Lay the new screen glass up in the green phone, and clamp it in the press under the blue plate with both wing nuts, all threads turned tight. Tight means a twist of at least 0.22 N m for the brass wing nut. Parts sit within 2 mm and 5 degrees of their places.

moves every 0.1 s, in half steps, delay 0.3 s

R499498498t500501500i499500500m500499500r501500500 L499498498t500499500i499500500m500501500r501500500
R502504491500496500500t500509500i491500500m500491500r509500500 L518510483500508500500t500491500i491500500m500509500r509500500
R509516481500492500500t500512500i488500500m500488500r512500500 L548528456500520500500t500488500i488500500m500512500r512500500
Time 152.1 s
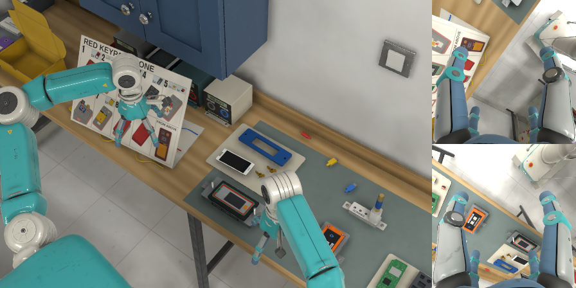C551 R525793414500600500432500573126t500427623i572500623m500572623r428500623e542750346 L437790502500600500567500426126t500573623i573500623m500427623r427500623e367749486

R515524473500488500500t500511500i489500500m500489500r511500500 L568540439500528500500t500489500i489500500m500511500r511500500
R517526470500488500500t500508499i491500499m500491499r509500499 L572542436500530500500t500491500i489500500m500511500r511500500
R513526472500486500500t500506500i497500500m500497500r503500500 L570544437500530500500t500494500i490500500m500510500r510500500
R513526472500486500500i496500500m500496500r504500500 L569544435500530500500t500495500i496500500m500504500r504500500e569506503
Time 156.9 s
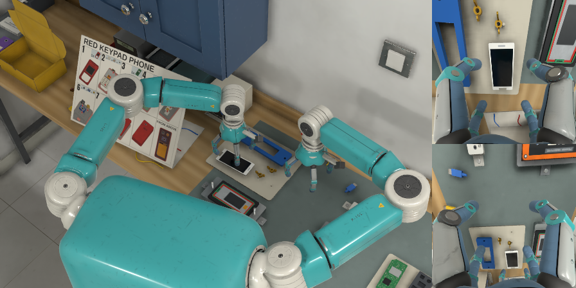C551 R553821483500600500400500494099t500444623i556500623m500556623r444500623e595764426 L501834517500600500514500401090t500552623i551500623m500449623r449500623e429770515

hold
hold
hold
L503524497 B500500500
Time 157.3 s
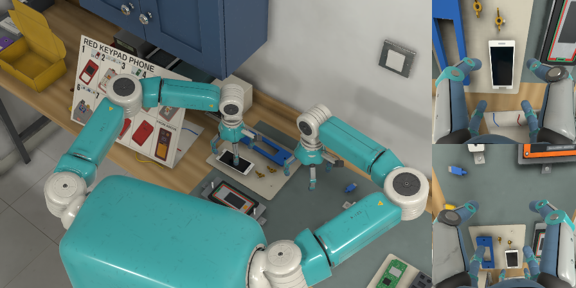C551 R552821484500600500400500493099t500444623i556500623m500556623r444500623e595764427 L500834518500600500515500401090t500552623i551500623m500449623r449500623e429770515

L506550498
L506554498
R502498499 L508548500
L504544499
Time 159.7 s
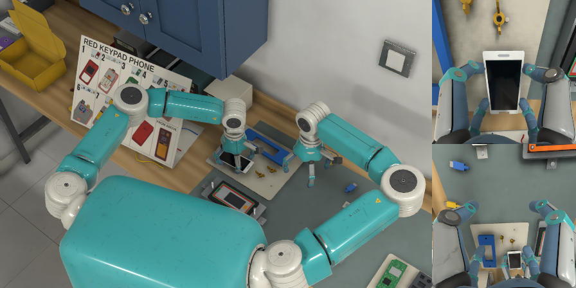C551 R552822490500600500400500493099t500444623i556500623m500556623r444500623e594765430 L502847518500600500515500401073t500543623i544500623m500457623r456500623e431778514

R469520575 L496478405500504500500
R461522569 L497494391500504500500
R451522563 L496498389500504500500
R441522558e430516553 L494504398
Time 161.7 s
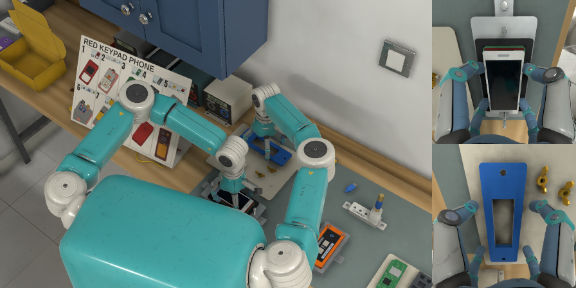C551 R526848532500600500400500492099t500444623i556500623m500556623r444500623e552784465 L499847482500600500510500400073t500543623i544500623m500456623r456500623e436773511

Rt500507500i496500500m500496500r504500500 Li496501499r503501499
Rt500515500i488500500m500488500r512500500 Li497501500r503501500
Rt500513500i488500500m500488500r512500500 Li497502500r503502500
Ri488500500m500488500r512500500 Li497502500r503502500
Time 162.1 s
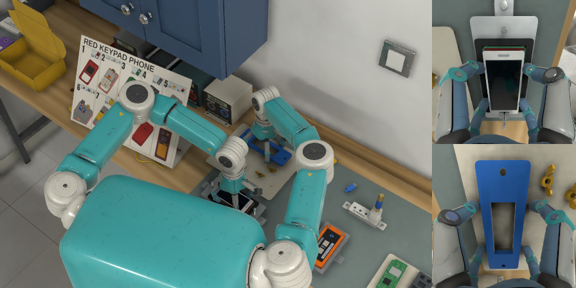C551 R526850532500600500400500492099t500444623i556500623m500556623r444500623e551786465 L499847482500600500510500400073t500543623i544500623m500456623r456500623e436773511

Rt500492500i499500500m500496500 Li496502500r503502500
Rt500496500i494500500m500495500r504500500 Li496502500r503502500
Ri495500500m500496500 Li496502500r503502500
Rm500495500r505500500 Li496502500r503502500
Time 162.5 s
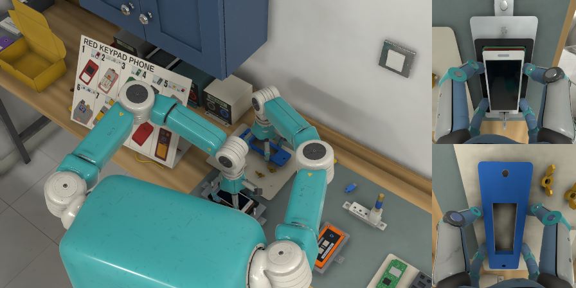C551 R526850532500600500400500492079t500454623i548500623m500547623r453500623e551786465 L499847482500600500510500400073t500543623i544500623m500456623r456500623e436773511

Li496502500r503502500
Li496502500r503502500
Li496502500r503502500
Li496502500r503502500
L499498498i496502500r503502500
Lt500498500i497501500m500501500r502501500
Lt500499500i499500500r501500500
L499498498t500501500i501500500m500499500r499500500
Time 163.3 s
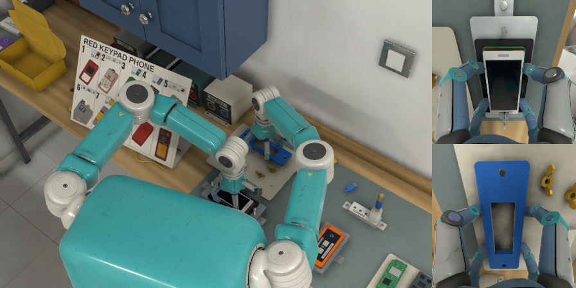C551 R526850532500600500400500492083t500450623i546500623m500546623r453500623e551786465 L499847482500600500510500400073t500543623i544500623m500456623r456500623e436773511

Lt500502500i502500500m500498500r498500500
Lt500504500i503500500m500496500r496500500
Lt500505500i505500500m500495500r495500500
Lt500506500i506500500m500495500r495500500
Li504500500r496500500
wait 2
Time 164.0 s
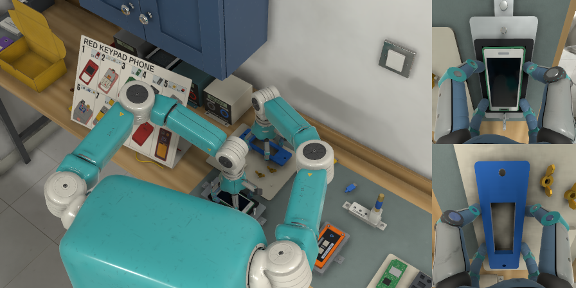C551 R526850532500600500400500492083t500450623i546500623m500546623r453500623e551786465 L499847482500600500510500400080t500546623i547500623m500453623r453500623e436773511

hold
hold
R499474498t500502500i494500499m500493499r508500499 L499472498
R499452498t500503500i493500499r509500499 L496446499500494500500
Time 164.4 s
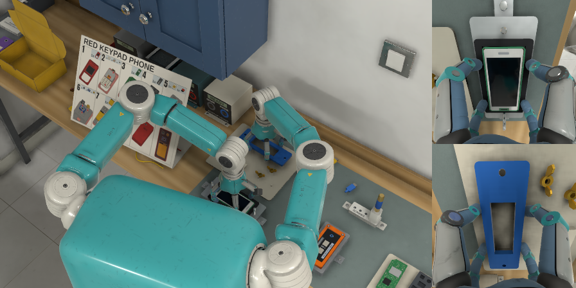C551 R526850532500600500400500492083t500450623i546500623m500546623r453500623e551786465 L499847482500600500510500400087t500550623i551500623m500450623r450500623e436773511

R499430496m500493499 L477434498500462500500
R492426488i495500500e513456496 L453438494500426500500t500494500i496500500m500505500r504500500
R481446462e532462489 L422456495500410500500t500487500i488500500m500512500r512500500
R469474434e550476478 L399476497500408500500t500487500m500512500r512500500
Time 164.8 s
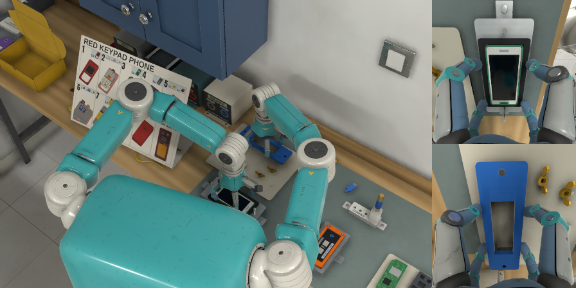C551 R526846532500600500400500492082t500450623i544500623m500545623r453500623e552783465 L499842482500600500512500401087t500551623i551500623m500450623r449500623e435770511

R460494418502498499500e550488478 L392484507500408500500t500488500i488500500m500512500r512500500
R457500412e544490477 L395486519500406500500t500489500i488500500m500512500r512500500
R456504410m499493500 L400486536501406502500t500498500i496500500m500503500r503500500
R458504410m499493500 L409486552499408502500t500494499i491500498m500509498r509500498
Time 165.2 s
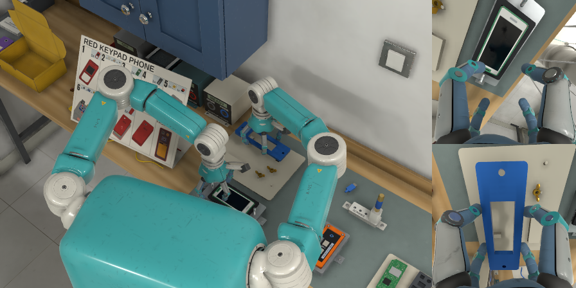C551 R522835524500600500400500492081t500451623i544500623m500545623r453500623e559776463 L484833482500600500566500425069t500540623i543500623m500458623r457500623e422761515

R456502410m499493500 L412486564498408501500t500497500i495500500m500504500r505500500
R460502416498498501500m499493500 L418486564500414500500t500496499i494500499m500505499r505500499
R475500447m499493499r509499499 L449490539500446500500t500499501i499500501m500501501r501500501
Rm499493499r509499499 L482496511501482502500t500498500i497500500m500503500r503500500
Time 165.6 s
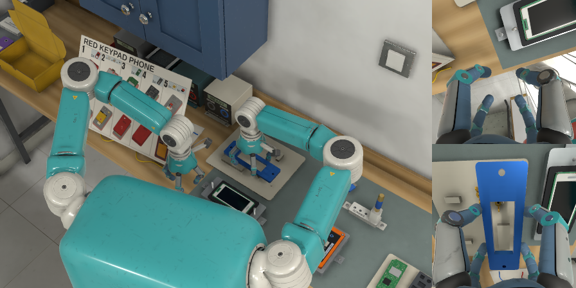C551 R513837504500600501400500492082t500451623i544500623m500545623r453500623e567774458 L462830489500600500599500486053t500533623i534500623m500467623r466500623e398757518

R499496498500500500500i495499499m499493499r509499499 L500498500t500495499i492500498m500507498r508500498
Rm499493500 Lt500501500i501500500m500499500r500500501
Rm499493500 Lm500498501r498500501
R496498495i495499500m499493500r509499500 Lt500503501i504500501r496500501
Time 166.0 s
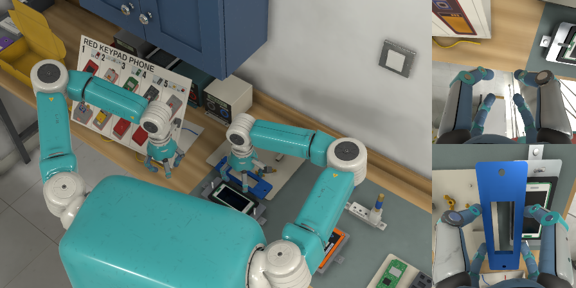C551 R508837493500600500400500491081t500451623i544500623m500545623r453500623e569774457 L451829498500600500596500527045t500529623i529500623m500471623r470500623e383756516

R483502476498500499500i495499500m499493499r509499499
R466506453495500495500i495499500m499493499r509499499e480496512
R460510447495500495500i495499500m499493499r509499499e478494512
R466512453497500497500i495499500m499493500r509499500e478504512
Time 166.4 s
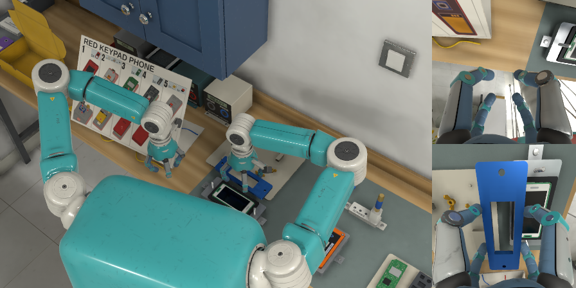C551 R508837493500600500400500491081t500451623i544500623m500545623r453500623e569774457 L451829498500600500596500527045t500529623i529500623m500471623r471500623e383756516

R481510470i495499500m498493500r509499500
Ri495499500m498493500r509499500
Ri495499499m498493499r509499499
Ri495499499m498493499r509499499
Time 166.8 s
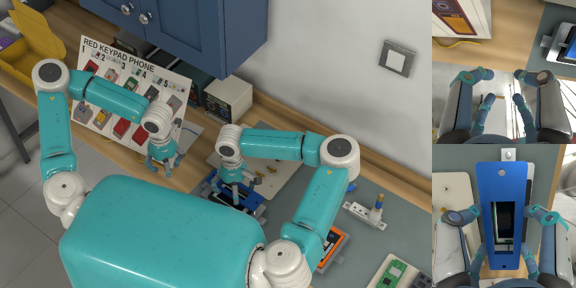C551 R500840483503600497400503491081t500451623i544500623m500545623r453500623e564774460 L451829498500600500596500527045t500530623i529500623m500471623r471500623e383756516

Ri495499499m498493499r509499499
R498498501i495499500m498493499r509499499
R498500499i495499500m498493499r509499499
R498506499i495499500m498493499r509499499
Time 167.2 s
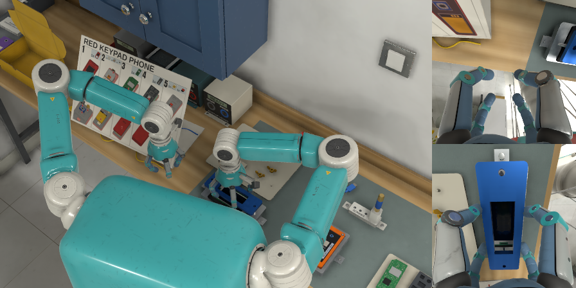C551 R500841481503600497400503491081t500451623i544500623m500545623r453500623e564775460 L451829498500600500596500527045t500530623i529500623m500471623r471500623e383756516

R499508498i495499500m498493500r509499500
R499504498i495499500m498493500r509499500
R499500498i495499500m498493500r509499500
Ri495499499m498493499r509499499
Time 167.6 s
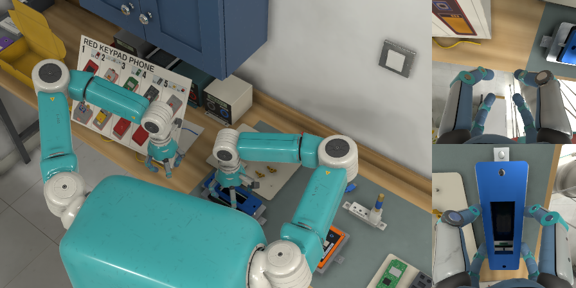C551 R499842482503600497400503491081t500451623i544500623m500545623r453500623e564775460 L451829498500600500596500527045t500530623i529500623m500471623r471500623e383756516

Ri495499499m498493499r509499499
R499498498i495499499m498493499r509499499
R499504498i496499500m498493500r509499499
R499512498t500503500i496499500m498493500r509499499
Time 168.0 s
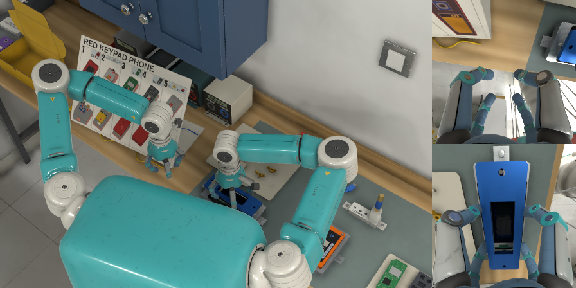C551 R500843482503600497400503491081t500451623i544500623m500545623r453500624e564776460 L451829498500600500596500527045t500530623i529500623m500471623r471500623e383756516

R499514498i496499500m498493500r509499499
R499512498i495499500m498493499r509499499
R500510500i495499500m498493499r509499499
R500508500t500502500i497499500m498495500r506499500
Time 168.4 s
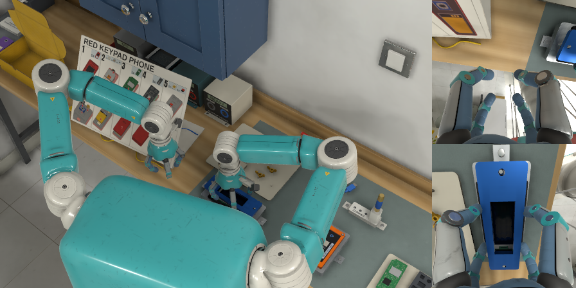C551 R500845482503600497400503491081t500451623i545500623m500545623r454500623e564777460 L451829498500600500596500527045t500530623i529500623m500471623r471500623e383756516

Rt500501500i499500500m499498500r502500500
Rt500499500i501500500m500501500r499500500
R499500498t500498500i502500500m500502500r498500500
Rt500496500i504500500m500504500r497500500
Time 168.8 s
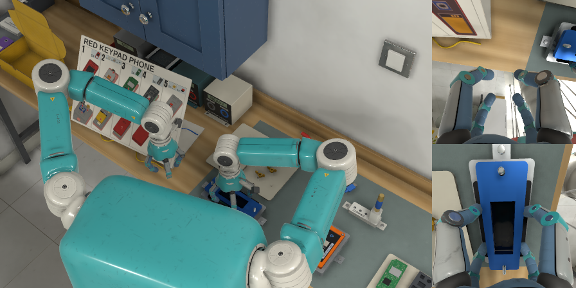C551 R500847482503600497400503491081t500451623i545500623m500545623r454500623e564779460 L451829498500600500596500527045t500530623i529500623m500471623r471500623e383756516

Rt500495500i505500500m500505500r495500500
Rt500495500i509500500m500510500r492500500
Rt500498500i507500500m500510500r492500500
Rm500510500r493500500
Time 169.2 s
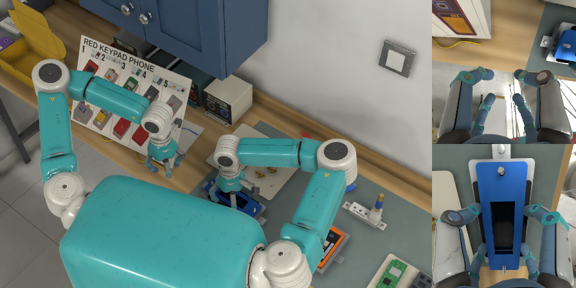C551 R500847482503600497400503491085t500449623i546500623m500547623r452500623e564779460 L451829498500600500596500527045t500530623i529500623m500471623r471500623e383756516

Rm500507500r495500500
Rm500501500r499500500
Rm500497500r502500500
hold
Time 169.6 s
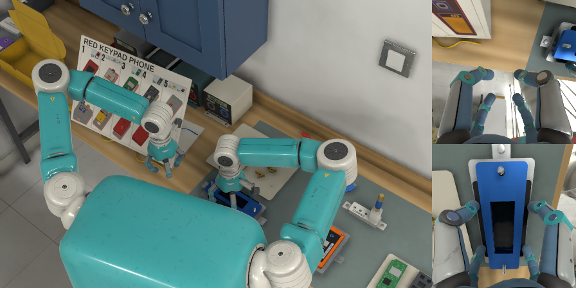C551 R500848482503600497400503491098t500445624i554500624m500556623r444500623e564779460 L451829498500600500596500527045t500530623i529500623m500471623r471500623e383756516

hold
R499472498502500501500
R502448499502502501500
R511436509502516501500
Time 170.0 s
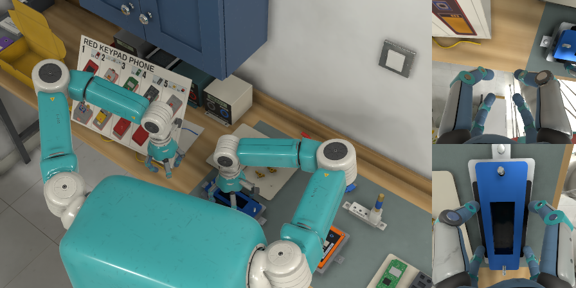C551 R500848482503600497400503491098t500445624i555500624m500556623r444500623e564779460 L451829498500600500596500527045t500530623i529500623m500471623r471500623e383756516

R525440522503530503500t500503500i497500500m500496500r504500500
R550460544505540503500t500511500i489500500m500488500r512500500
R568484564504542501500m500488500e531488479
R576496572502542501500t500509500i489500500m500488500r512500500
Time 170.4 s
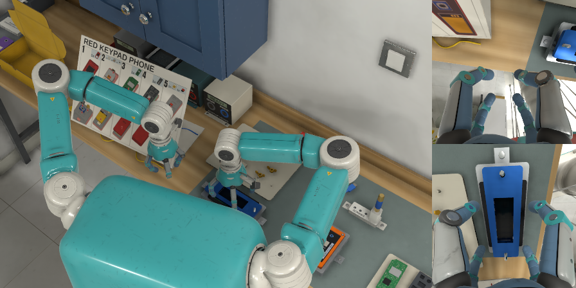C551 R501839483502600498400502496097t500445624i555500624m500555623r445500623e565774459 L451829498500600500596500527045t500530623i529500623m500471623r471500623e383756516

R579498574501542502500t500505500i489500500m500488500r512500500
R578498572500542500500t500503500i488500500m500488500r512500500
R570504566500538500500t500505500i488500500m500488500r512500500
R548524547500526500500t500512500i494500500m500495500r505500500
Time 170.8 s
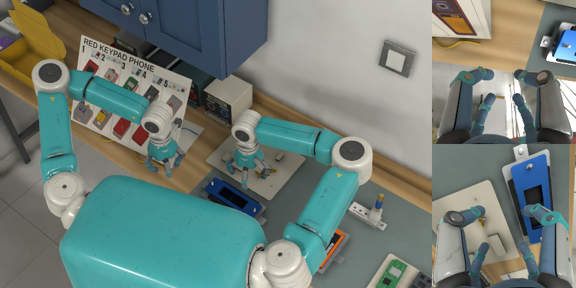C551 R514834495500600500403500526075t500455624i545500624m500544623r456500623e572772455 L451829498500600500596500527045t500530623i529500623m500471623r471500623e383756516

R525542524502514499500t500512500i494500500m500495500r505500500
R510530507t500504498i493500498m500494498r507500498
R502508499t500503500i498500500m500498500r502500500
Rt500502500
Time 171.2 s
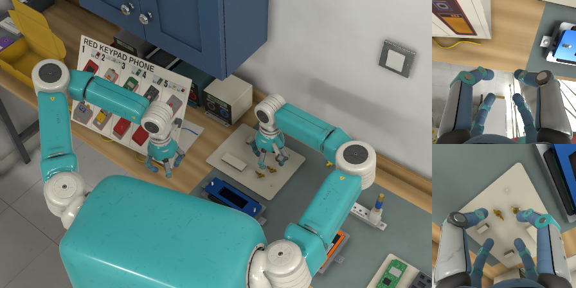C551 R528837509500600500414500551057t500462624i533500624m500532623r468500623e573775454 L451829498500600500596500527045t500530623i529500623m500471623r471500623e383756516

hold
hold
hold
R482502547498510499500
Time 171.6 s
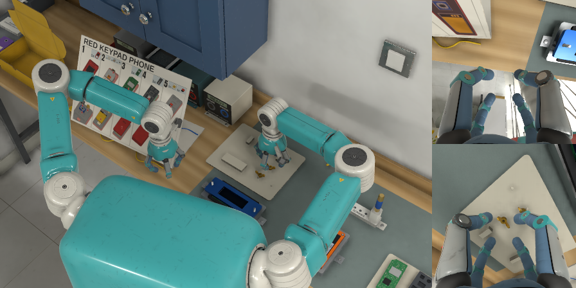C551 R530841510500600501415500553047t500469623i529500623m500529623r471500623e573777454 L451829498500600500596500527045t500530623i529500623m500471623r471500623e383756516

R468506586498518499500
R472504564
hold
R502496499
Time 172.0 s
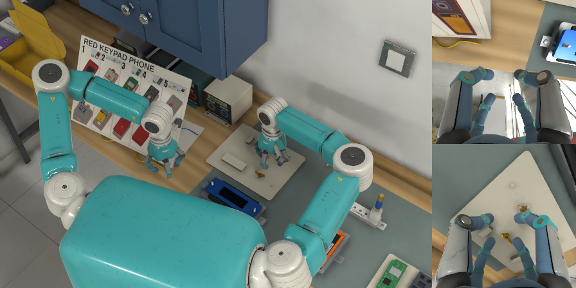C551 R529841514500600500417500555046t500471623i530500624m500530623r470500623e569778457 L451828498500600500596500527045t500530623i529500623m500471623r471500623e383756516

hold
R498502501
R499514502e493504504
R500528506502498501500e493512504
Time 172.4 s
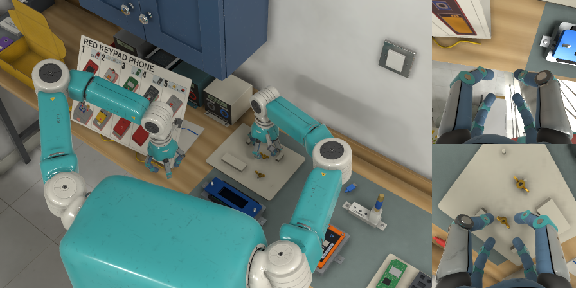C551 R526842523501600500419501559046t500471623i530500624m500530623r470500623e561780462 L451828498500600500596500527045t500530623i529500623m500471623r471500623e383756516

R499532504
R500528500500498500500
R499512498
hold
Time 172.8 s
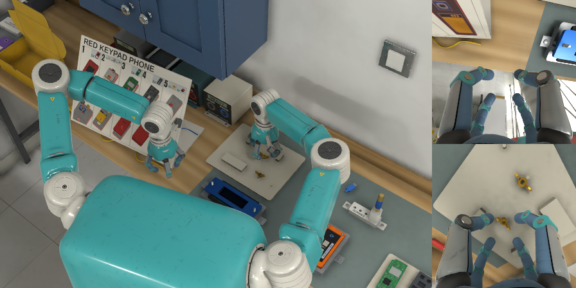C551 R525846524500600500419500559046t500471623i530500624m500530623r470500623e560781462 L451829498500600500596500527045t500530623i529500623m500471623r471500623e383756516

hold
R500498500
hold
hold
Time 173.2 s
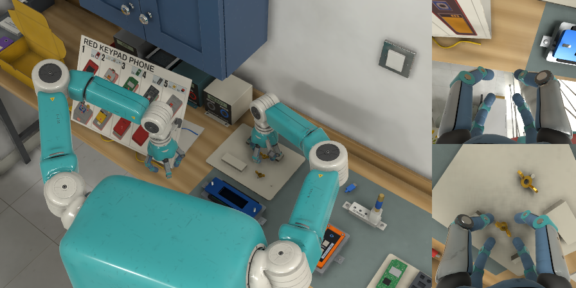C551 R525850524500600500419500558046t500471623i530500624m500530623r470500623e559783462 L451829498500600500596500527045t500530623i529500623m500471623r471500623e383756516

R499496496
R498496494500502500500t500505500i495500500m500496500r505500500
Rt500512500i487500500m500488500r512500500
Rt500512500m500488500r512500500
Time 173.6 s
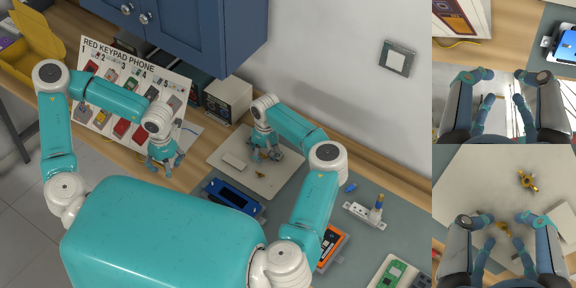C551 R525850524500600500419500558046t500471623i530500624m500530623r470500623e559783462 L451829498500600500596500527045t500530623i529500623m500471623r471500623e383756516

Rt500502499i496500499m500497499r504500499
Rt500501499i499500499m500498499r501500499
Ri501500499m500498498
Rt500504499i498500499m500496499r502500499
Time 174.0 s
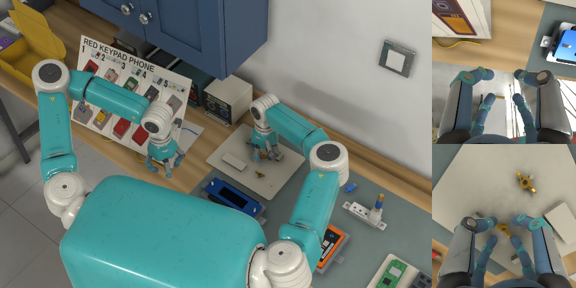C551 R525850524500600500419500559031t500479624i521500624m500523624r478500624e560783462 L451829498500600500596500527045t500530623i529500623m500471623r471500623e383756516

hold
hold
R499474498500478500500r501500500 L524500497500474500500e526496505
R501448496500452500500 L548502495500448500500e554494508
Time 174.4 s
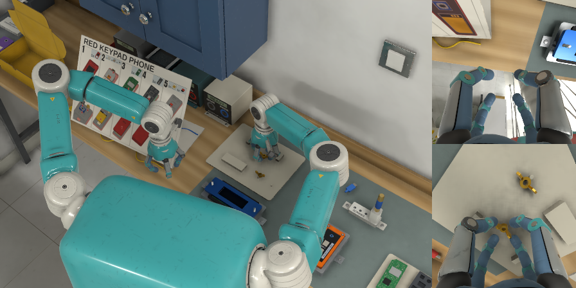C551 R525850524500600500419500559031t500478623i520500623m500523623r480500623e560783462 L451829498500600500596500527045t500530623i529500623m500471623r471500623e383756516

R500432485500424500500 L564504499500440500500e567498508
R494432472500404500500 L570506505501440498500e570502505
R490452455500394500500 L574506511501438498500
R487480439500392500500 L575506516500438500500
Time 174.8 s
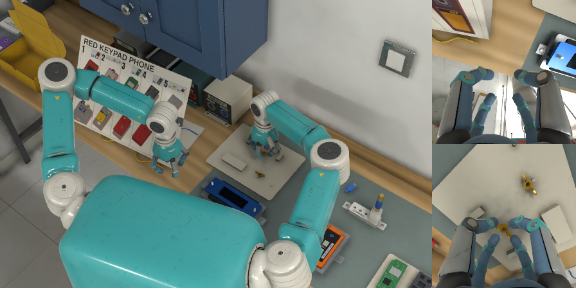C551 R525845523500600500410500544031t500479623i519500622m500523624r481500622e560780462 L456829498500600500590500544045t500530623i529500623m500471623r471500623e389755517

R487492423500394500500 L572506521500440500500
R483494409500394500500e547492468 L567506525500440500500
R480494398500394500500e545488467 L566506527502440499500
R481494393499394498500e539492468 L567506531502438499500
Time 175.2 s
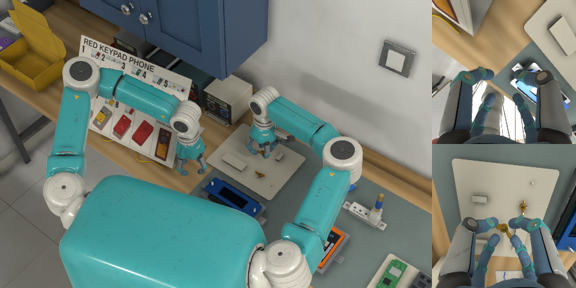C551 R524835514500600501405500469031t500479623i518500622m500523624r481500622e567775458 L472831501500600500560500580045t500530623i529500623m500471623r471500623e405756518

R480496398499392498500e534496472 L567506533500438500500
R479498404499392498500e523498479 L567510531499440498500
R483498416498394499500e520496482 L568512529501440498500
R488496433498394501500 L569510524502440499500
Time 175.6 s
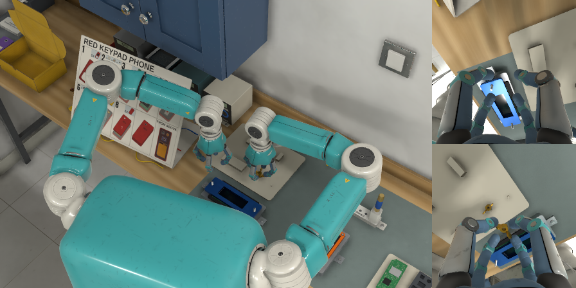C551 R520835493500600501456501410031t500479623i518500622m500523624r481500622e577773451 L487833507500600500518500598045t500530623i529500623m500471623r471500623e418759516

R491502453498394501500 L569512516500440500500
R493506469499396498500 L570514505500440500500
R495512481499416498500 L565514488502440499500
R496516487500440500500 L556512472502440499500
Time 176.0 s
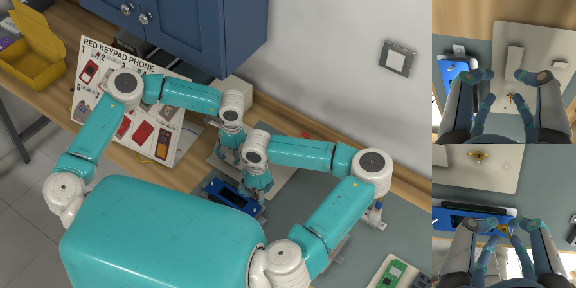C551 R516835475500600501534501406031t500479623i518500622m500523624r481500622e582773447 L502836513500600500473500596045t500530623i529500623m500471623r471500623e432763512

R498510492500468500500 L543510461501440498500
R499502496500490500500 L530508460499444498500
R499498498500498500500 L516504475500464500500
hold
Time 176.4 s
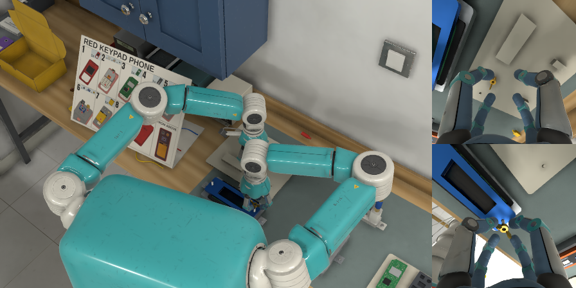C551 R515838470500600500583500444031t500479623i518500622m500523624r481500622e582775447 L517839511500600500433500574045t500530623i529500623m500471623r471500623e447768504

hold
hold
L497516497499502498500
L496536493499504498500
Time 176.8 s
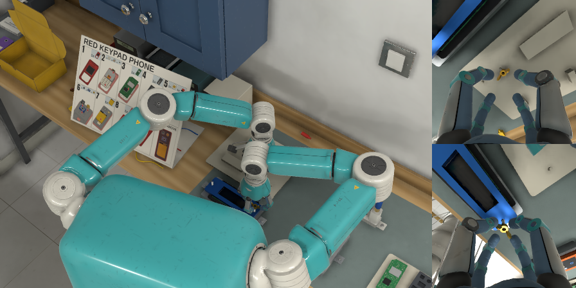C551 R515838469500600500586500449031t500479623i518500622m500523624r481500622e582775446 L521841506500600500415500553045t500530623i529500623m500471623r471500623e451769500

L496540495
L499530498
L499514498
L499502498
